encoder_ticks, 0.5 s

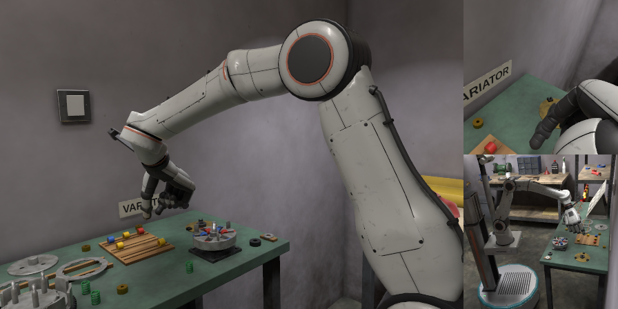R joints 6 17 93 -61 63 99, 715 -191 95, 40 1 -92, -3 -100 -2, 7, tips 30 46 177, 30 86 177, 9 62 105, -14 56 94, -30 54 88. Torso joints 365. Camera 66 444 370, 53 -84 -14, -85 -53 -3
2120,2240,3104,1356,2762,3170,7,30,46,177,30,86,177,9,62,105,-14,56,94,-30,54,88,365

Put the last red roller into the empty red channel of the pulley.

2091,2409,2937,1276,2884,3309,7,29,46,177,30,86,176,8,61,106,-14,56,94,-29,54,88,365
